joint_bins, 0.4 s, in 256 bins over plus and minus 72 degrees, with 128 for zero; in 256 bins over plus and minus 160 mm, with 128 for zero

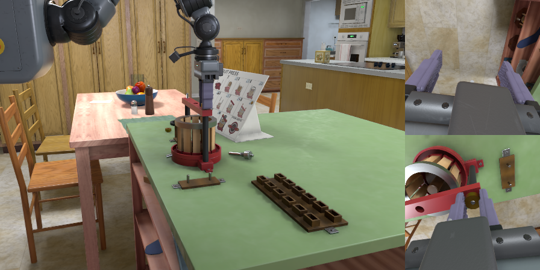R joints 156 35 65 129 40 23 169, -63 -586 199, 0 0 -100, -100 -7 0, 24. L joints 156 7 -138 120 -29 43 -162, 387 63 298, 0 0 -100, 0 -100 0, 94. Torso joints 562. Base. Camera -1043 -419 380, 95 -15 -27, -16 -99 0

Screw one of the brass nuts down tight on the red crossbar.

128 128 128 128 128 128 128 94 128 128 128 128 128 128 128 255 128 128 128 128
